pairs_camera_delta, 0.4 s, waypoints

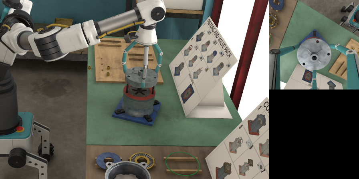R 25 -50 1502, -10 84 53, -6 -54 84, 117, tips 0 -64 199, 56 33 199, -56 34 200. Base. Camera 908, 9 -84 -53

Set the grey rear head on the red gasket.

position x=+0 y=+4 z=+0 rotation rx=+0.0 ry=+0.7 rz=+0.1 grip=-15 thumb thumb_x=+0 thumb_y=+26 thumb_z=-2 index index_x=-35 index_y=-21 index_z=-3 middle middle_x=+34 middle_y=-21 middle_z=-3 | base forward=+0 left=+0 turn_left=+0.0
